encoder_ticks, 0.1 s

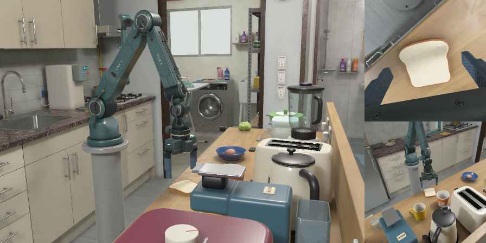R joints 26 31 133 0 16 19, 295 -147 63, 0 0 -100, 72 70 0, 110. Camera 301 -1339 483, 0 98 -20, 100 -1 -2
2347,2404,3558,2050,2231,2270,110

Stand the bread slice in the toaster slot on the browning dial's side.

2360,2448,3528,2050,2217,2257,110
